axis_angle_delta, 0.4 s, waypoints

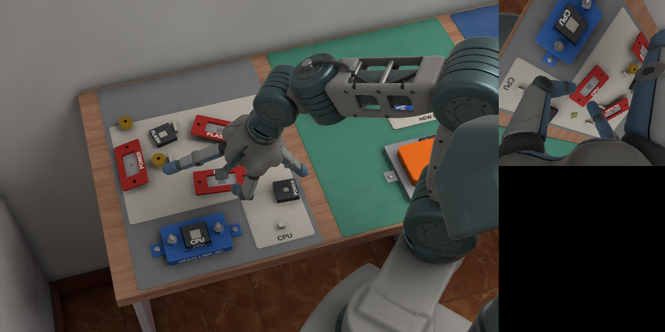R 422 -96 928, 31 6 -95, 66 -73 17, 33, tips 0 -26 157, 124 0 138, 0 26 158, -124 0 138. Camera -20 461 1941, 35 -47 -81, -82 -58 -1

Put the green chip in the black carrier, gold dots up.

position: -0.3 -7.8 -2.2; rotation: -0.17 0.92 -0.35 17.2; thumb: 0.0 0.0 0.0; index: 0.0 0.0 0.0; middle: 0.0 0.0 0.0; ring: 0.0 0.0 0.0
